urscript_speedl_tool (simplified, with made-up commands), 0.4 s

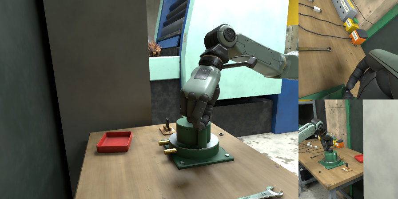R 128 196 513, -8 99 6, -62 0 -79, 0, tips 22 41 129, 25 68 130, 8 53 78, -13 51 68. Camera 1110, -1 21 98, 100 5 0

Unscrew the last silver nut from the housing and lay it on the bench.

speedl(in_tool([-0.003, -0.004, -0.002, 0.12, -0.01, 1.29]), a=5)
rq_move(246)
set_thumb([0.000, -0.004, -0.001])
set_index([0.000, 0.008, 0.000])
set_middle([0.000, 0.000, 0.000])
set_ring([0.000, 0.000, 0.000])
